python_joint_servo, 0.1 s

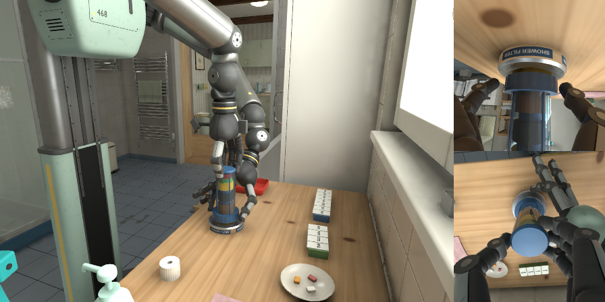R joints 84 18 -113 86 -64 -5 68, 518 -87 159, 0 0 -100, -1 100 0, 45, tips 0 -31 144, 23 20 145, 0 31 147, -23 22 146. L joints 63 7 -122 49 -15 34 -44, 518 -79 42, -16 -69 -71, 97 -23 1, 83, tips 0 51 145, 23 -102 129, 0 -49 147, -23 -101 131. Torso joints 902. Base. Camera 773 -702 385, -36 90 -25, 93 38 0
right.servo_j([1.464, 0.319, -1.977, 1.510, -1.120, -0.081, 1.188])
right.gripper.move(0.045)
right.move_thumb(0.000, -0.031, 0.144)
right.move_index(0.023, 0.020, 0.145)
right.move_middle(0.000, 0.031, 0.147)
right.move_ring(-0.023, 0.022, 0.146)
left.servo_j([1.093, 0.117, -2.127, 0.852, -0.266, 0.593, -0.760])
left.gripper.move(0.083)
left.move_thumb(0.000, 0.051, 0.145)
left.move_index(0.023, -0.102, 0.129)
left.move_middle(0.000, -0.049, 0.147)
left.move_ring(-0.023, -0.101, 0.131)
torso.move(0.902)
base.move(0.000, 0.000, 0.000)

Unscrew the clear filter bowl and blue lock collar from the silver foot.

right.servo_j([1.452, 0.312, -1.985, 1.495, -1.116, -0.081, 1.184])
right.gripper.move(0.030)
right.move_thumb(0.000, 0.000, 0.133)
right.move_index(0.023, 0.005, 0.141)
right.move_middle(0.000, 0.009, 0.142)
right.move_ring(-0.023, 0.005, 0.141)
left.servo_j([1.094, 0.008, -2.214, 0.657, -0.287, 0.797, -0.828])
left.move_index(0.023, -0.103, 0.129)
left.move_ring(-0.023, -0.103, 0.129)
